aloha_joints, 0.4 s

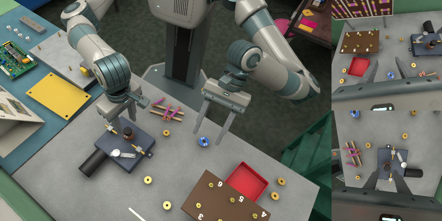R joints 89 -6 -70 56 -103 106 164, 685 107 134, 0 0 -100, 97 -24 0, 50. L joints 54 55 -28 125 -119 103 44, 613 362 160, 56 -2 -82, -4 -100 0, 64. Torso joints 573. Base. Camera 956 373 797, -48 -22 -85, -45 89 3
[0.935, 0.963, -0.491, 2.186, -2.083, 1.804, 0.766, 0.50, 1.549, -0.109, -1.221, 0.983, -1.793, 1.850, 2.870, 0.39, 0.573, 0.000, 0.000, 0.000]

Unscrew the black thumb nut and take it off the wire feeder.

[0.935, 0.963, -0.492, 2.185, -2.083, 1.804, 0.766, 0.50, 1.513, -0.104, -1.240, 0.991, -1.811, 1.819, 2.869, 0.39, 0.573, 0.000, 0.000, 0.000]
